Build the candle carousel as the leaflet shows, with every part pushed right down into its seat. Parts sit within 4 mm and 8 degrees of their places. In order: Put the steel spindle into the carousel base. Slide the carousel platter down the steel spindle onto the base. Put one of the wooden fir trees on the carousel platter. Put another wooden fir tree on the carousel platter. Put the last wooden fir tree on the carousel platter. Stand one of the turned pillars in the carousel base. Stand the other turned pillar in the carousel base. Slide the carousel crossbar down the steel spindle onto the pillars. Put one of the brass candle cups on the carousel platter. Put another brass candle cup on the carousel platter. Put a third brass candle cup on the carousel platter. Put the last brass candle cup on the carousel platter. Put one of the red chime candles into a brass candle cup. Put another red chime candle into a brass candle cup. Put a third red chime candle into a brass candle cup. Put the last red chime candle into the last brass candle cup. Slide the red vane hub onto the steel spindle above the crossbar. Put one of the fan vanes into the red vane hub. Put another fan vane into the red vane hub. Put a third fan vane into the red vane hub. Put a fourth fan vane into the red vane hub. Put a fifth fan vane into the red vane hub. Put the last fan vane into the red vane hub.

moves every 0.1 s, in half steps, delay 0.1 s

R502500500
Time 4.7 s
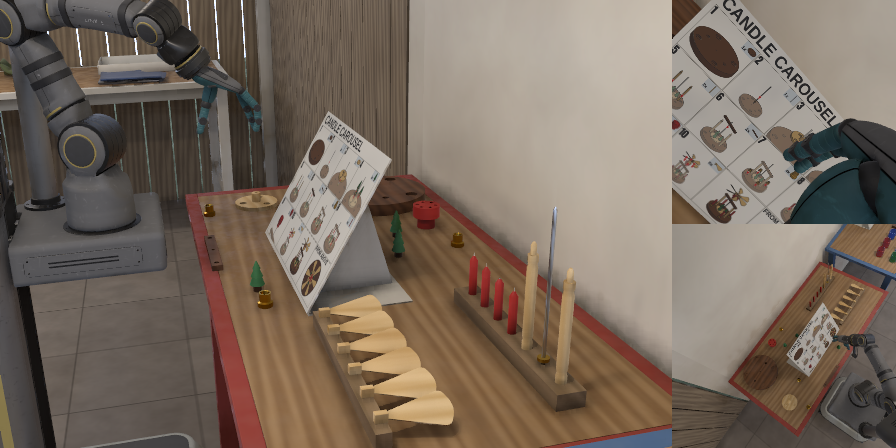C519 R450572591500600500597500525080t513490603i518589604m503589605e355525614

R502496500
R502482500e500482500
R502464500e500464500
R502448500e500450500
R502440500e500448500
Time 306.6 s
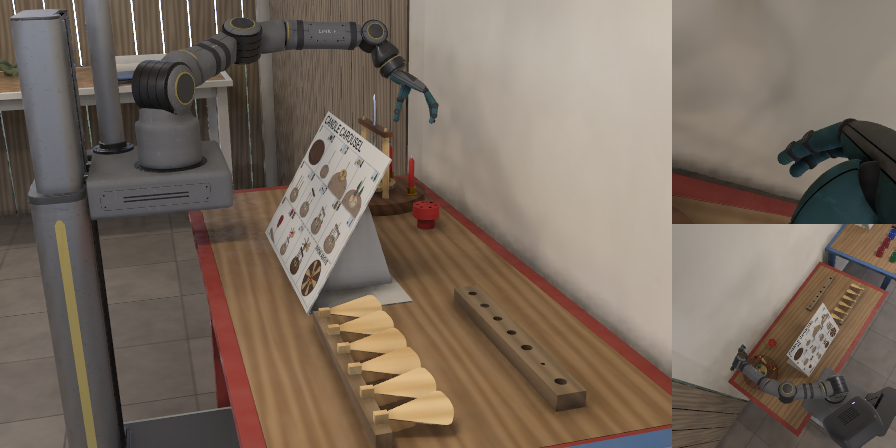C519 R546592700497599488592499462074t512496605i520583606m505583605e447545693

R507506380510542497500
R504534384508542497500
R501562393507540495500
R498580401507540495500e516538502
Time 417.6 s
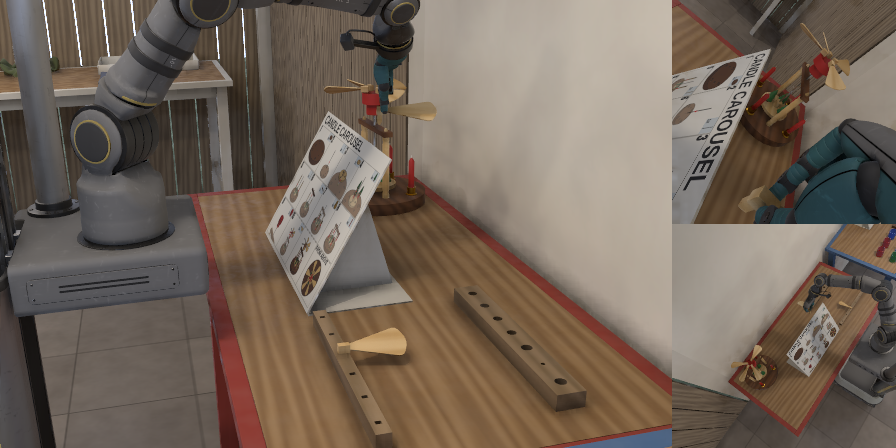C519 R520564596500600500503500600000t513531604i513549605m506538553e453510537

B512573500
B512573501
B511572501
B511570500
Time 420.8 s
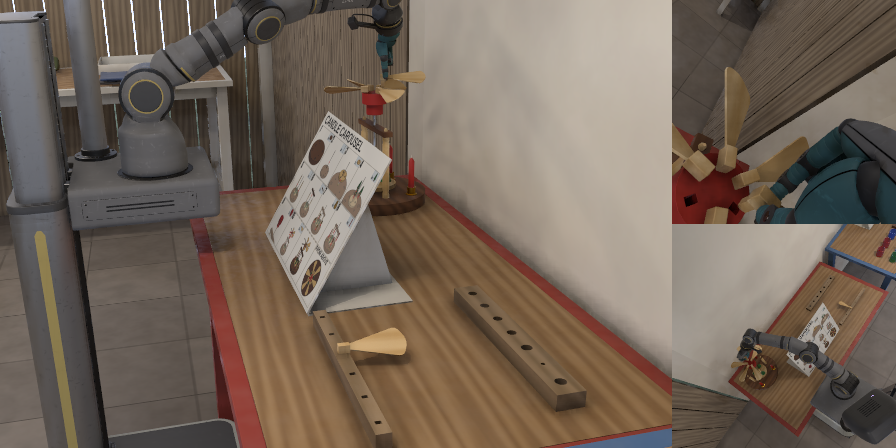C519 R529569707504600495512505599000t513531603i513549605m506538553e461529641

hold
hold
R500500498502500500500
R500504498506498499500
R500506496508498497500
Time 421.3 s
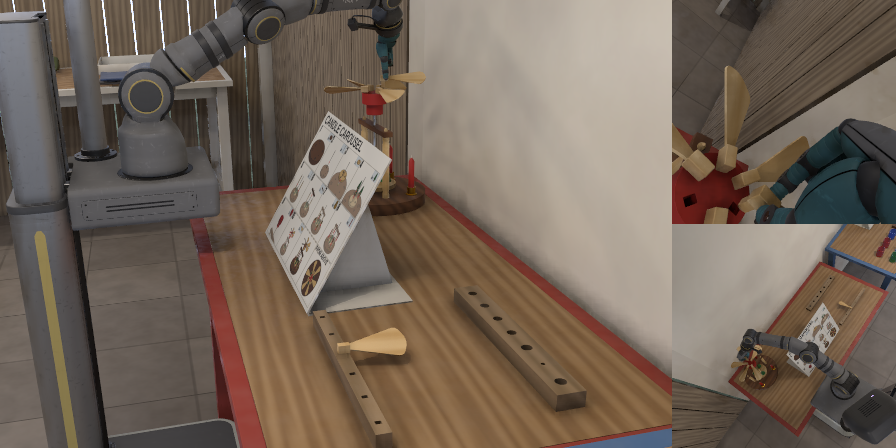C519 R528569707504600496512503599000t513531603i513549605m506538553e461528640

R500506496508498497500
R500506496
R500506498
R502508500
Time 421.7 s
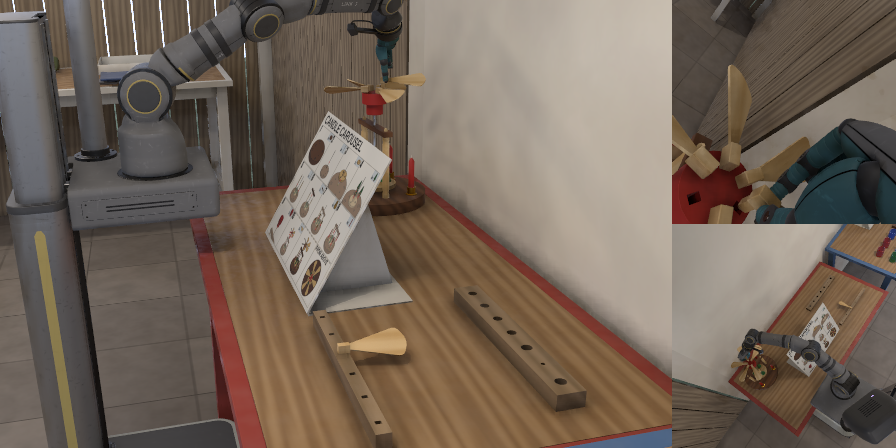C519 R528570707505600499511500599000t513531603i513549605m506538553e461527638

R502508498
R500508498
R500508498
R500510500
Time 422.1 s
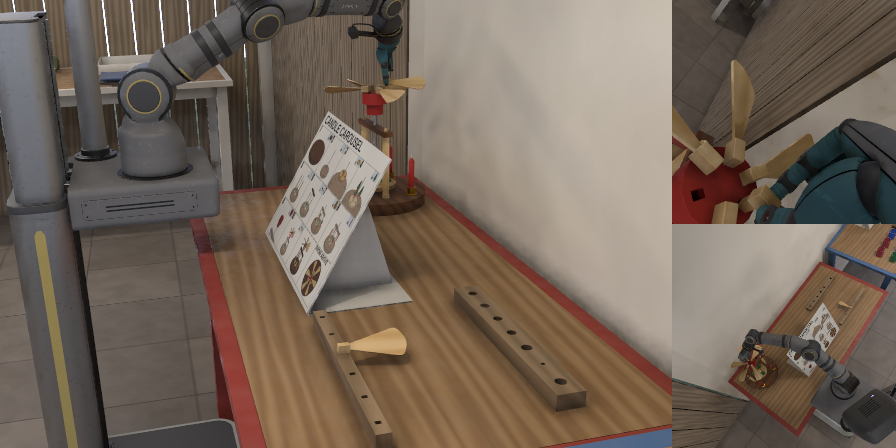C519 R529572707505600499511500599000t513531603i513549605m506538553e461527637

R500512498
R500512498
R500510498
R500508498
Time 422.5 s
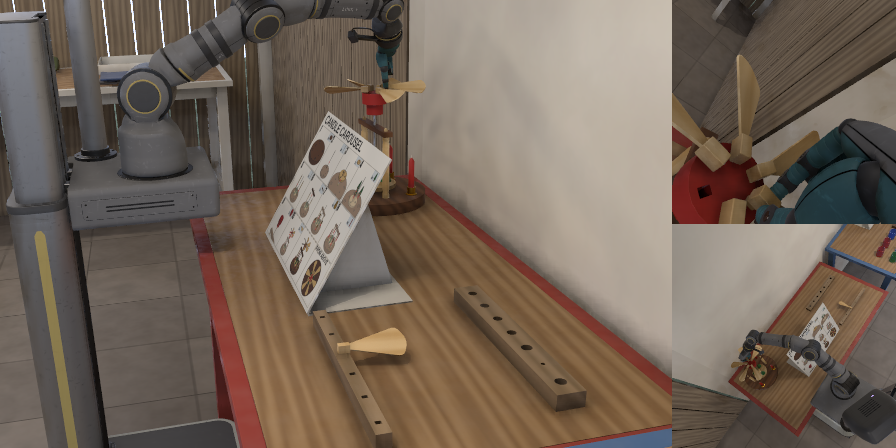C519 R529574707505600499511500599000t513531603i513549605m506538553e462528637

R500508498
hold
hold
hold
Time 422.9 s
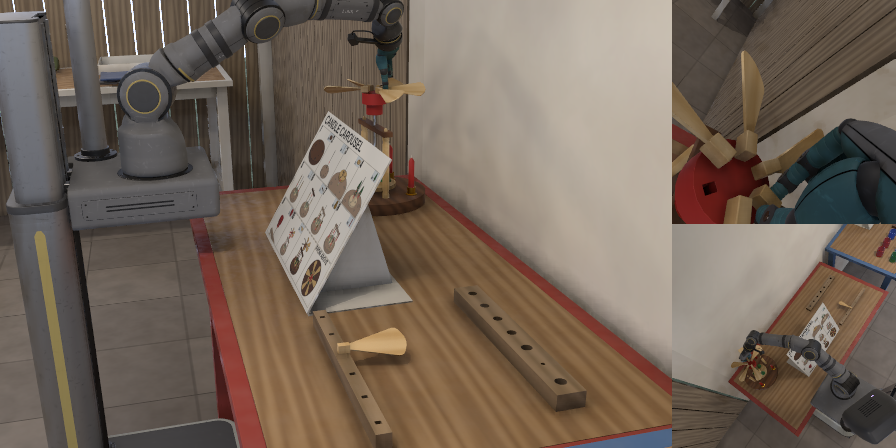C519 R529575707505600499511500599000t513531603i513549605m506538553e462528637

hold
Rt500503499i500496499
Rt500500501i500499500
Rt500499500i500501500
Rt500499500i500502500
Rt500498499i500503499
Rt500497500i500503500
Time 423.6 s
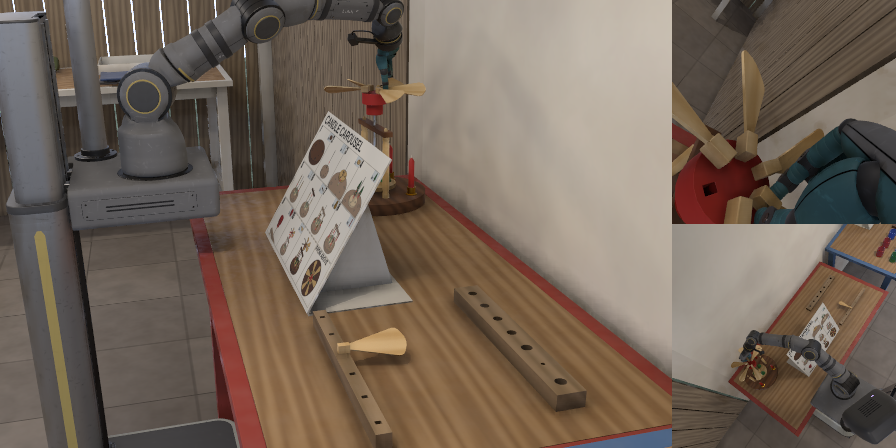C519 R529576707505600499511500599002t513529604i513550605m506538553e462528637

hold
Rt500497500i499503500m500498503
Rt500497500m500498504
Ri500502500m500499507
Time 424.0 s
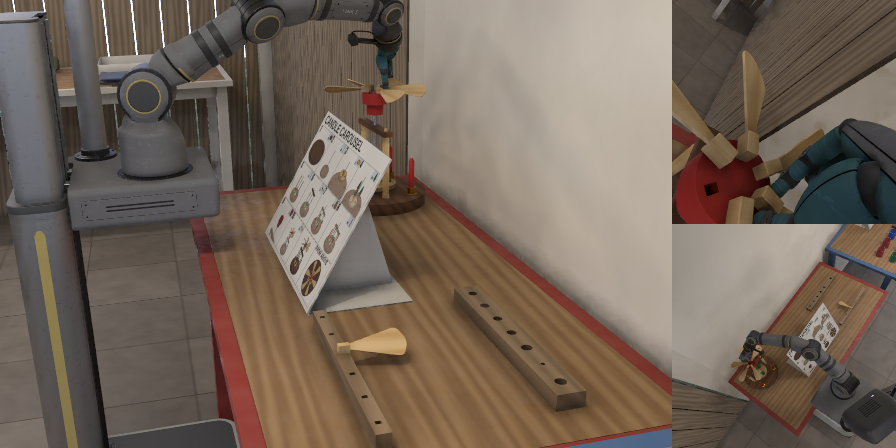C519 R529576707505600499511500599006t513526604i513554605m506537554e462528637

Rt500498501
hold
Rm499500502
Rm499500502
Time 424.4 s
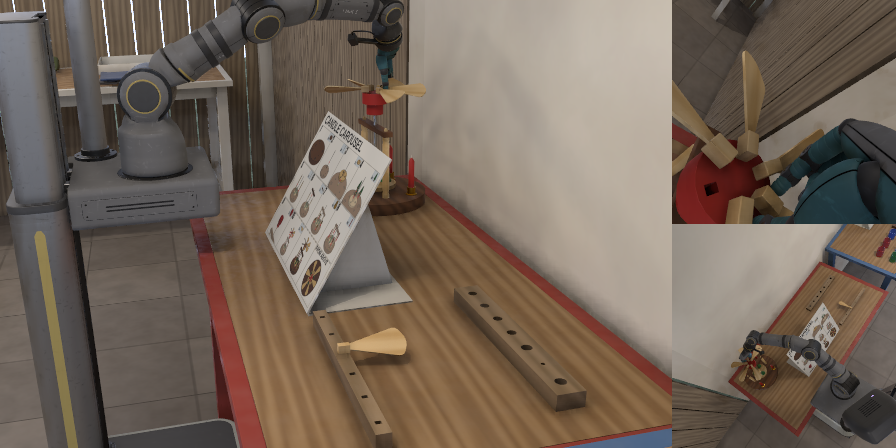C519 R529576707505600499511500599009t513523605i513555605m505536562e462528637

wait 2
R500488498
R500474498
R500458498
R498452496
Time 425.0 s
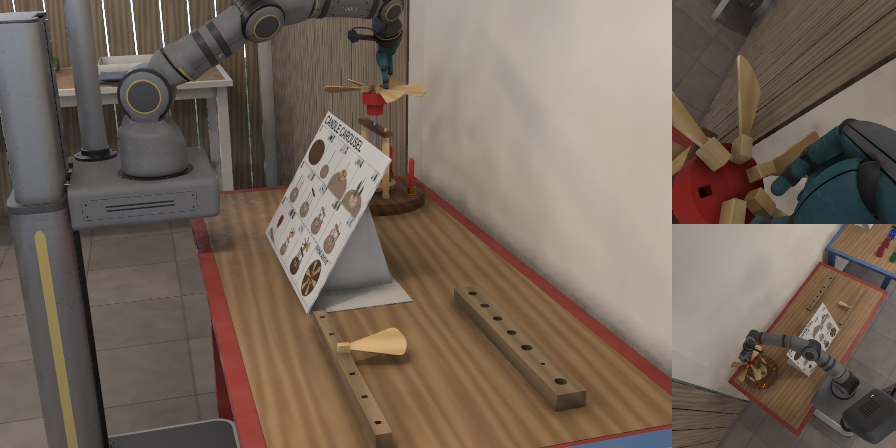C519 R529572707506600499511500599009t513523605i513556605m505536562e461527637

R492460481
R483476462500498502500
R469490431500496504500
R459498410501492508500
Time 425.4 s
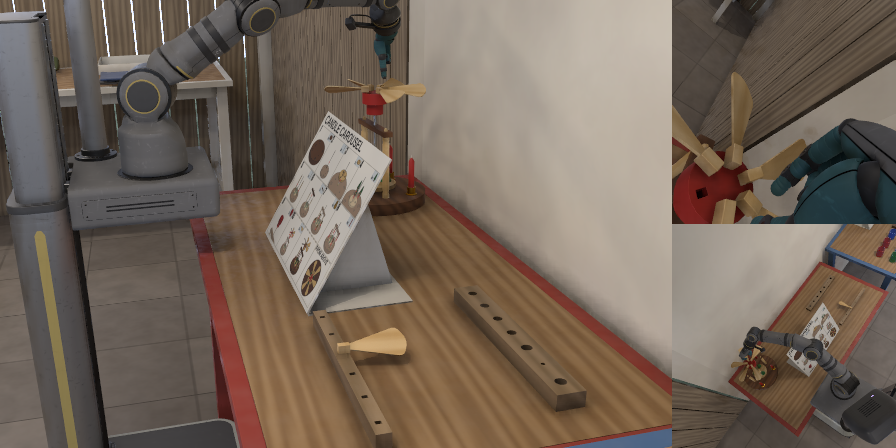C519 R526567701505600500510500600009t513524605i513556605m505536562e458522632

R454502401501490510500
R456506407501490512500
R467506427501492510500
R478504452501494508500
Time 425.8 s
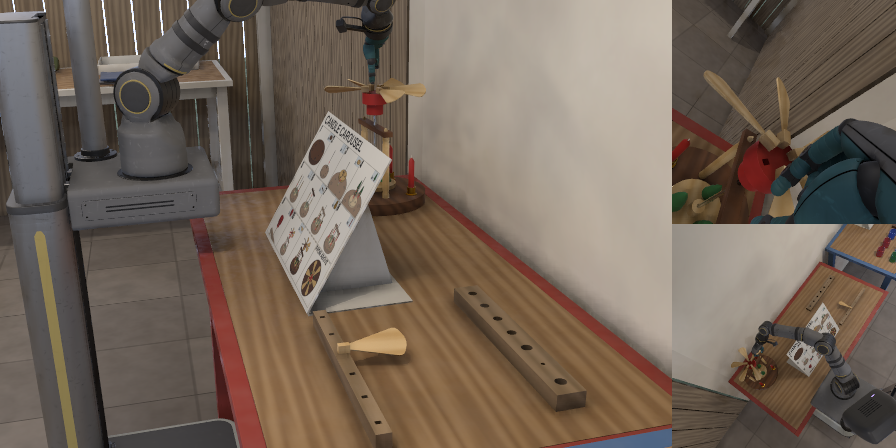C519 R518567685499600501504499600009t513523605i513556605m505536562e452515620

R489502475
hold
hold
hold
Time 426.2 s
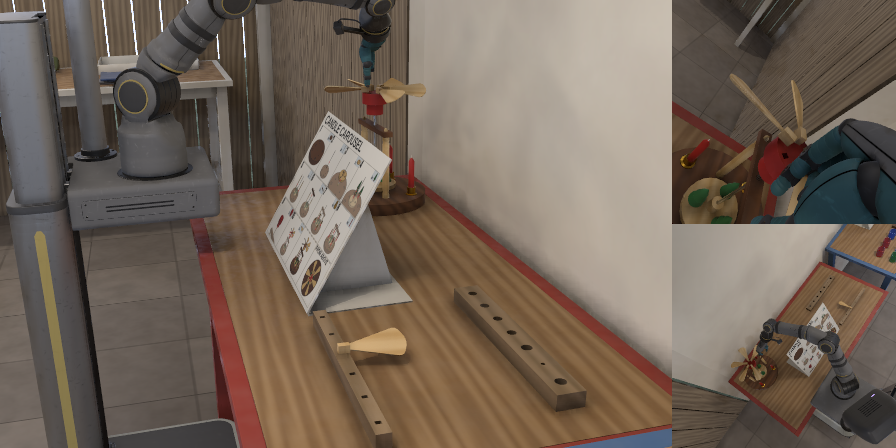C519 R516568682497600501503499600009t513523605i513556605m505536562e451515619

hold
B499496500
B498489500
B497480500
B496472499
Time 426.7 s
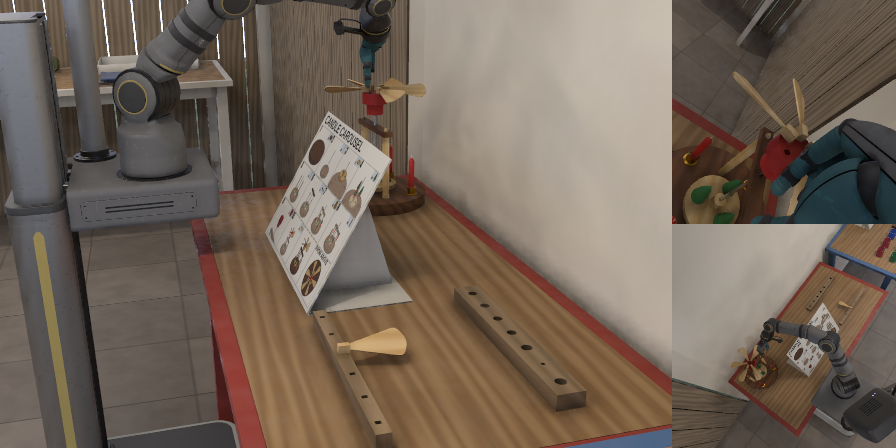C519 R517568679497600500503500600009t513523605i513556605m505536562e451515617

B494464499
B493456499
B492450500
B491444499
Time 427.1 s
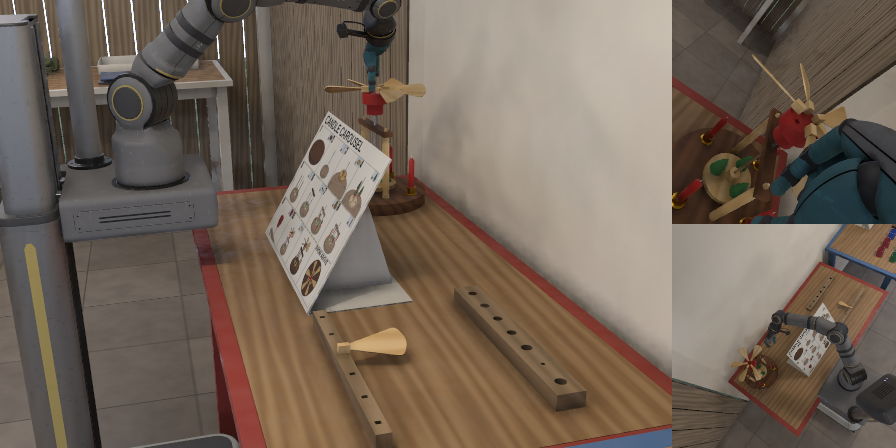C519 R518568662497600501503500600009t513523605i513556605m505536562e453515602

B490439499
B490435499
B489431499
B489429499
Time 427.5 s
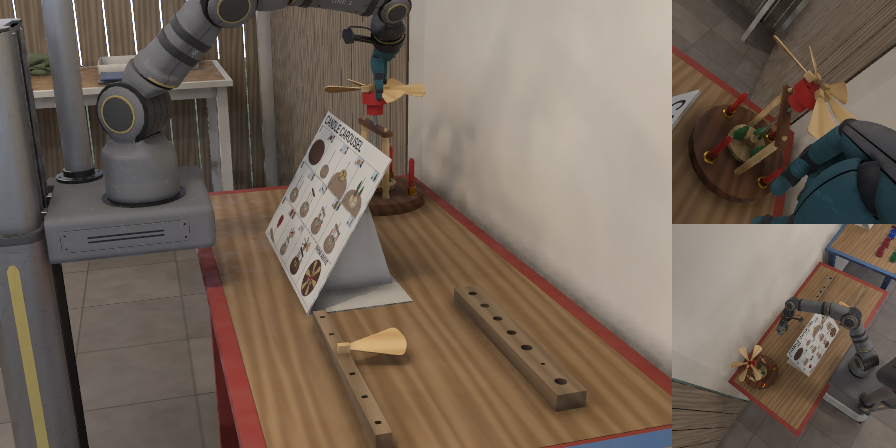C519 R522568632497600501503500600009t513523605i513556605m505536562e456515569

B488428499
B488427499
B488428499
B489430499
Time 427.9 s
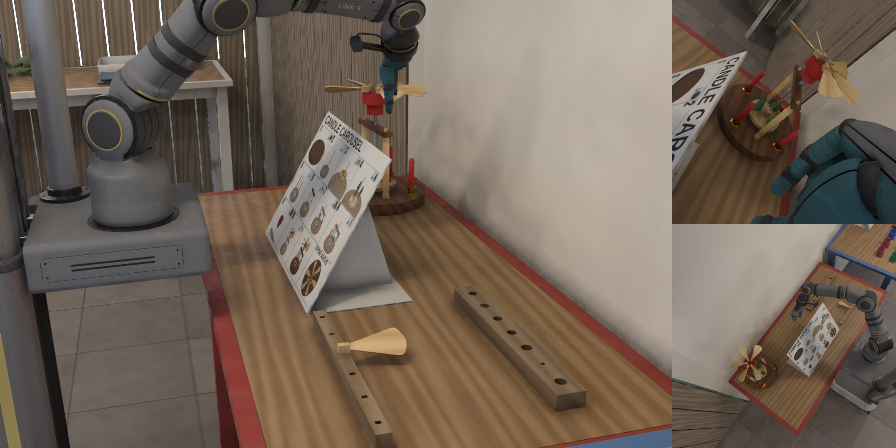C519 R524568601497600501504499600009t513523605i513556605m505536562e459515539

B490433499
B490436499
B490441499
B491446499
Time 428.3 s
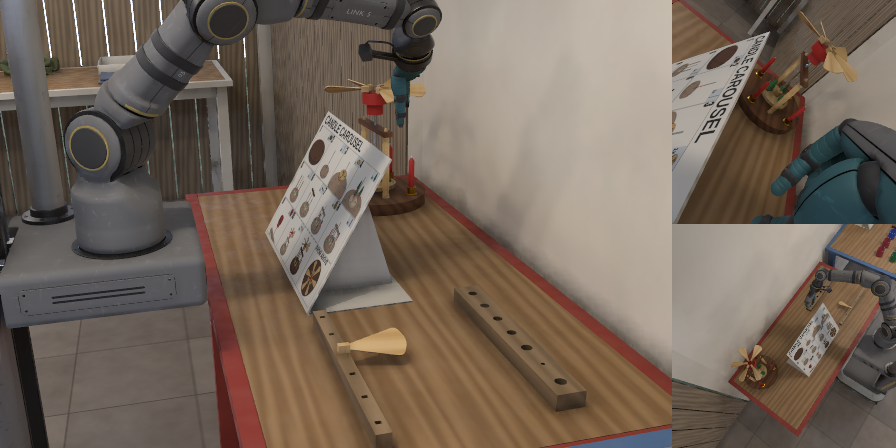C519 R527568573497600501504499600009t513523605i513556605m505536562e461515511

B493452499
B494459499
B495467499
B496475500
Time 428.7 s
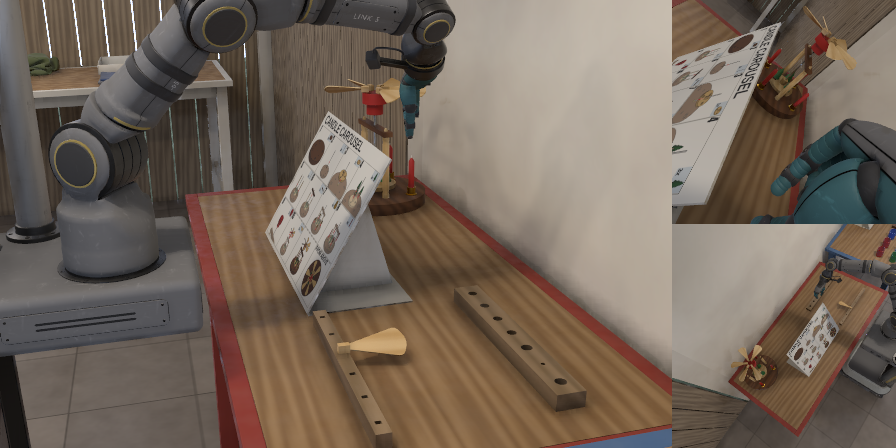C519 R529568555497600501504499600009t513523605i513556605m505536562e463515493

B497484500
B498492500
hold
hold
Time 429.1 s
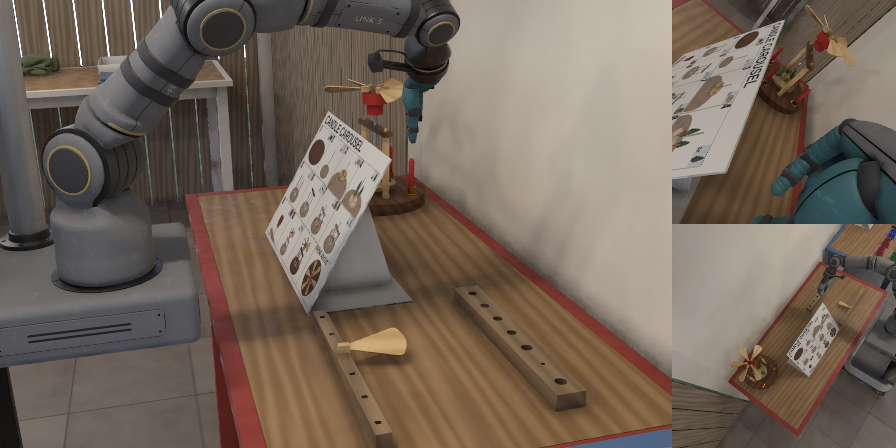C519 R529568550497600501504499600009t513523605i513556605m505536562e463515489

hold
hold
R495506491500498502500
R485514480501496504500
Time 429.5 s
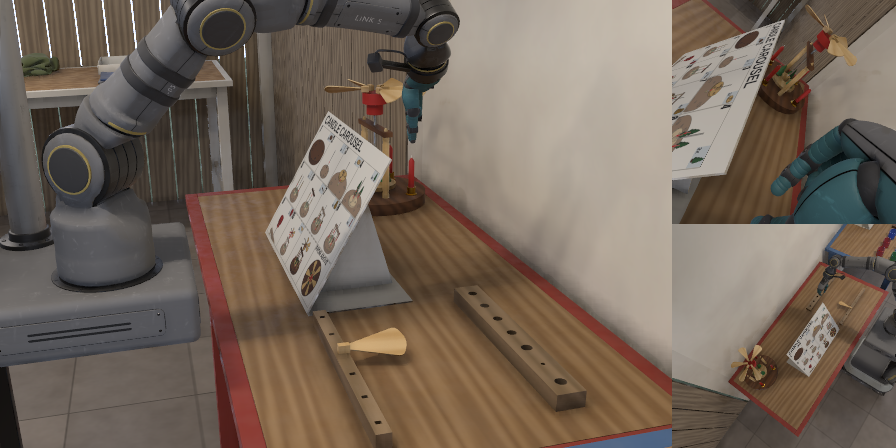C519 R529568550497600501504499600009t513523605i513556605m505536562e463515488

R472530459501492508500
R462544443500488512500
R456562429500486514500
R453572424498484516500
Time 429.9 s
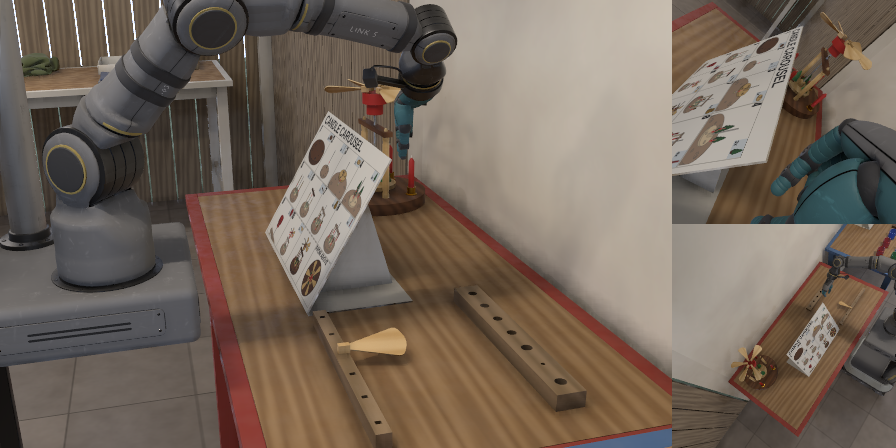C519 R523576541491600500498499600009t513523605i513556605m505536562e461514483

R455582419498482518500
R457584421498482518500
R459588423498482518500
R461590424496484517500
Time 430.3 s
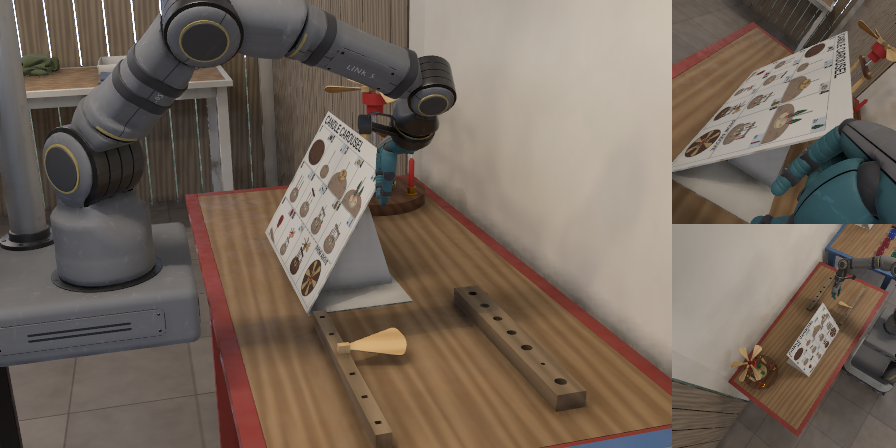C519 R514591527480598498487499599009t513523605i513556605m505536562e462518476

R464592426496484515500
R466594426498486512500
R466596428497490510500
R468596430
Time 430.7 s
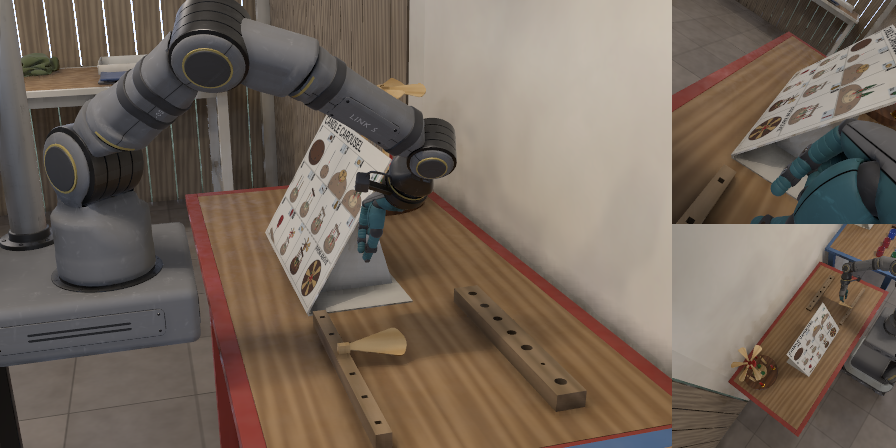C519 R508608513472596495478499598009t513523605i513556605m505536562e465525470

R471592435498498502500
R474582445
R480562460
R489542475
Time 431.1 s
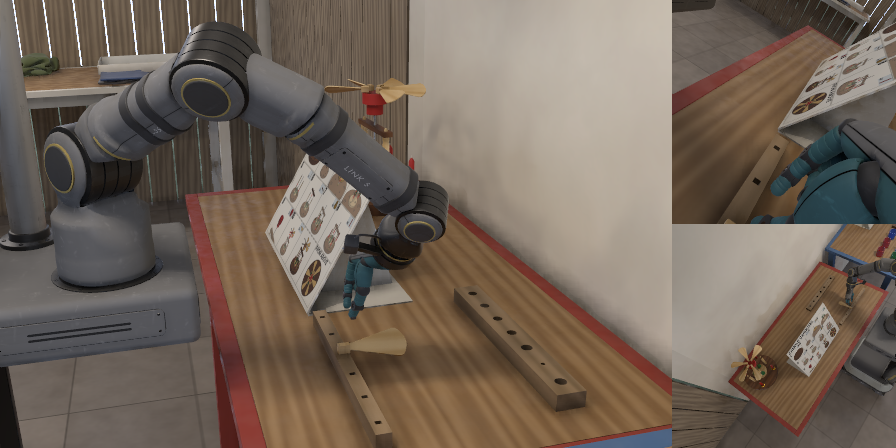C519 R503624502471595494477499597009t513523605i513556605m505536562e467531465

R494522489
hold
hold
hold
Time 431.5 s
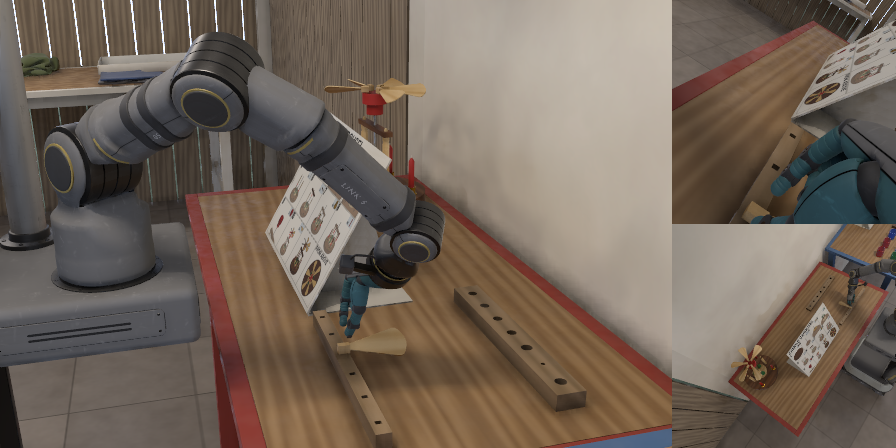C519 R502627501471596494477500597009t513523605i513556605m505536562e467532464

R501508506
R499516510t500502500i499498500
R500532514500498500500t500504499i500498499
R500542514t501508498i501494498m500501499
R501542510t500501500i500499500m500501501
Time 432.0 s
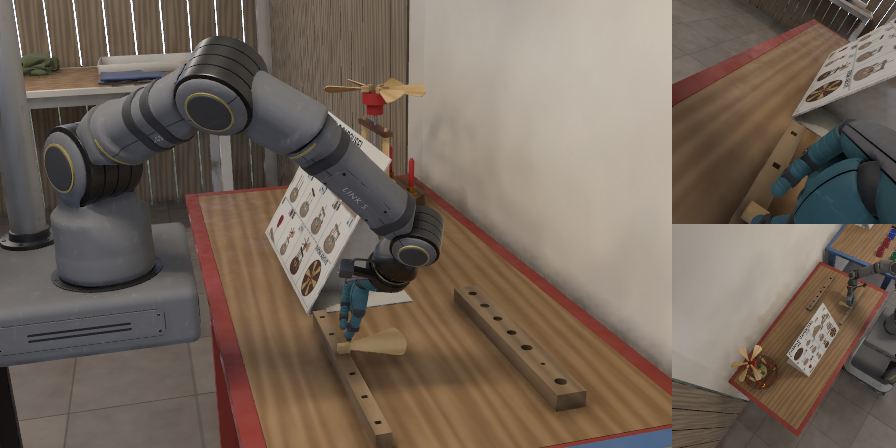C519 R502630502471595494477500597008t513525605i513554605m505536562e468534464

R501532506t500503499i500497500m500501500
R500518502t500505499i500495499m500500497
Rt500498501i500501501m500500501
Rt500499500i500501500m500500501
